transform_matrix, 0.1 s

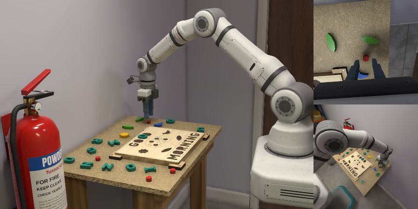R 649 -272 43, 0 0 -100, -11 -99 0, 33. Base. Camera 92 1282 579, 30 -91 -29, -95 -31 -3
matrix: 0.994 -0.107 0.002 0.649 -0.107 -0.994 -0.003 -0.272 0.002 0.003 -1.000 0.043; gripper: 0.033
base: 0.000 0.000 0.000

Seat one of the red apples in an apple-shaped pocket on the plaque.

matrix: 0.994 -0.108 0.003 0.649 -0.108 -0.994 -0.004 -0.272 0.004 0.004 -1.000 0.041
